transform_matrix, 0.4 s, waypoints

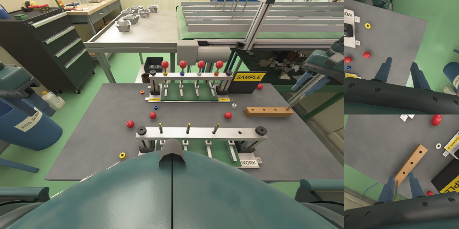R 445 -487 200, -1 1 -100, 67 74 0, 32. L 311 371 232, 0 0 -100, 0 100 0, 45. Base. Head 0 52. Camera 105 0 477, 62 0 -78, 0 -100 0
right matrix: -0.744 0.668 -0.006 0.445 0.668 0.744 0.008 -0.487 0.010 0.002 -1.000 0.200; gripper: 0.032
left matrix: -1.000 0.003 0.000 0.311 0.003 1.000 0.004 0.371 0.000 0.004 -1.000 0.232; gripper: 0.045
base: 0.000 0.000 0.000
head: 0.000 0.899

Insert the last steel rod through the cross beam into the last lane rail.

right matrix: -0.707 0.708 -0.004 0.487 0.708 0.707 0.003 -0.581 0.005 -0.001 -1.000 0.184
left matrix: -1.000 0.002 -0.001 0.311 0.002 1.000 0.004 0.371 0.001 0.004 -1.000 0.232
